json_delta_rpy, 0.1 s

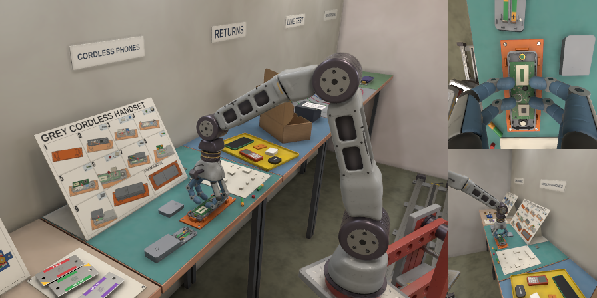R 623 -353 833, 12 7 -99, 46 -89 0, 20, tips 18 -18 130, 18 18 131, -18 18 131, -18 -18 131. Base. Camera 1078 524 1467, -46 -79 -41, -87 50 2

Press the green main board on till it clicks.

{"arm": {"position": {"x": 1.9, "y": 1.2, "z": -0.5}, "rotation": {"roll": 0.6, "pitch": -1.3, "yaw": 0.0}, "grip": 0.15, "thumb": {"thumb_x": 0.0, "thumb_y": -4.4, "thumb_z": 0.1}, "index": {"index_x": 0.0, "index_y": -1.3, "index_z": 0.0}, "middle": {"middle_x": 0.0, "middle_y": -1.3, "middle_z": 0.0}, "ring": {"ring_x": 0.0, "ring_y": 1.3, "ring_z": 0.0}}}
